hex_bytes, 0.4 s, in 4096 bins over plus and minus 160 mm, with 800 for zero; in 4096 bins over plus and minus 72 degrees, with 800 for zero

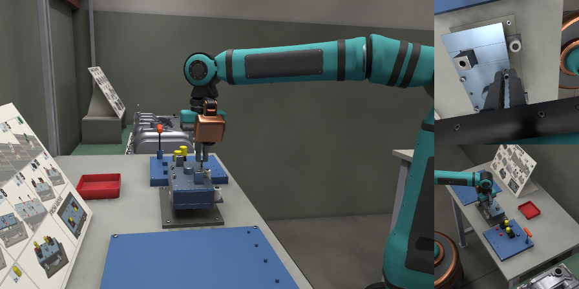R -32 241 870, 0 100 0, 97 0 23, 8. Camera 1241, 1 23 97, 100 -3 0

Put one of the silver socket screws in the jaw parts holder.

BA58F77C17FF805C72FF4
